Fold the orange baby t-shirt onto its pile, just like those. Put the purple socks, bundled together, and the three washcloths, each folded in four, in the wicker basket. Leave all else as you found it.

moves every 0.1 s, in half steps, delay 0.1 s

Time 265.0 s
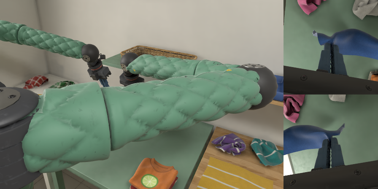C528 R493627483505593536587514453005e570556367 L457626505529593523584486448004e317550502

hold
hold
hold
hold
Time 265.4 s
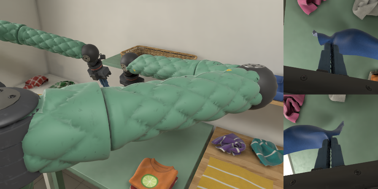C528 R493627483505593536587514453005e570556367 L457626505529593523584486448004e317550502

hold
hold
hold
hold
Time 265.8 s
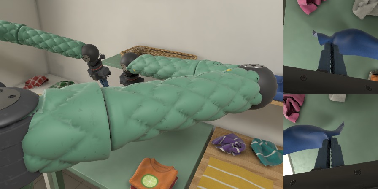C528 R493627483505593536587514453005e570556367 L457626505529593523584486448004e317550502

hold
hold
R496498493 L496498493
R493498486 L493498486
R489498479498500501500 L489498479498500501500
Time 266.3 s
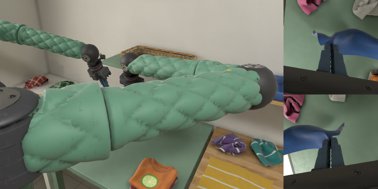C528 R493627483505593536587514453005e570556366 L457627504529593523584486448004e317550502

R485498472e497502504 L485498472
R483498466e502498504 L483500466
R479500464497500499500 L479500464499500503500
R479502464 L478500462
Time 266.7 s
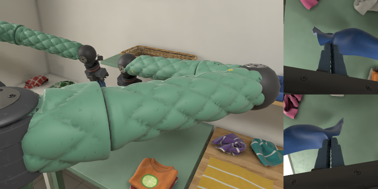C528 R490627477505593536587514452005e571555365 L453627498529593522584486448004e314551501

R479500464498500501500 L479500464498500501500e497502499
R480502461 L478504462496500502500e497500499
R478502462498500501500 L480502461
R481504463496500502500 L480502461498500501500
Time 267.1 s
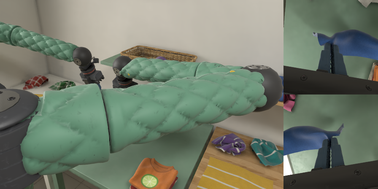C528 R485628469504594534587513452005e572556363 L449628491527594520584487448004e311550501

R480504461 L478504462496500502500
R478504462 L479504464
R479504464498500501500e500504500 L481504463498500501500
R479504464496500502500e502500499 L479504464498500501500
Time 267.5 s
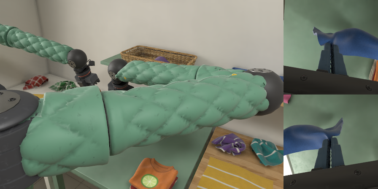C528 R481629462504594533587513452005e572557361 L444629483527595519584486448004e309552500

R477502460 L477504460496500502500
R475504456498500501500 L475504456
R475504455496500502500 L476504454496500502500e497506499
R475504455 L475504455e499506498
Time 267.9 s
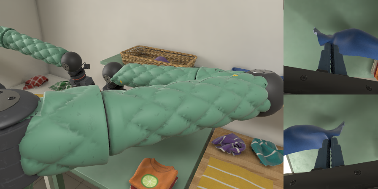C528 R476630453503595531587513452005e573558360 L439630475526595517585486448004e306553499

R474506453496500502500 L474506453497500504500e500506500
R475508455 L474508453e498512501
R475508456496500502500 L477508455496500502500e498510501
R478512462 L480510461e498510501
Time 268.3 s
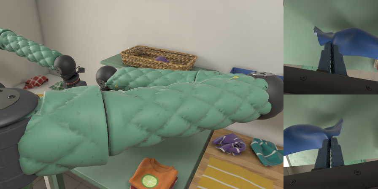C528 R471632445502596529586513451005e573558360 L435632466524596516585487449004e305553499

R485510470498500501500 L485508470498500501500
R488512477 L488512477
R493514486 L493516486
R497526495 L497526495
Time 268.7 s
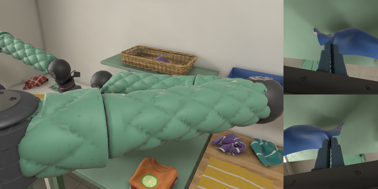C528 R467635439501596528586513451005e573562360 L431635460524596514585486449004e304556499

R500534500e497520504 L500534500
R505536504e497516504 L505536504
R506534508 L507532510
R509530513 L509530513
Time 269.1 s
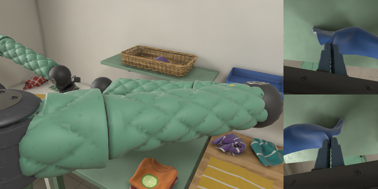C528 R468643439501596528586513451005e572566360 L431643461524596514585486449004e305560499

R511526517 L511526517
R516522523500500500500 L515522524
R518522527 L515522526
R518520531 L519522528e521506505
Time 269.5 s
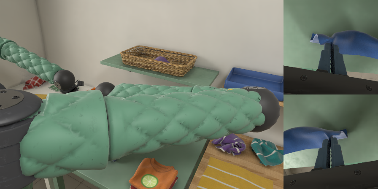C528 R470648443501596528586513451005e572568360 L434648465524596514585486449004e307562499

R517520529 L519520528
R519520528e496508509 L520518530
R518520527e496508509 L517520529
R516520528e495506512 L516520528
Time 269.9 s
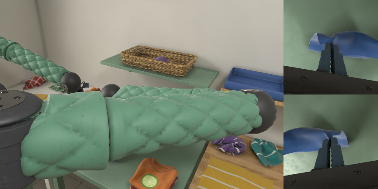C528 R474653450501596527586513451005e571570361 L438653471524596514585486449004e310564500

R516522528 L516520528
R515520526 L515520526
R517522525 L515522526
R516520528 L515520526
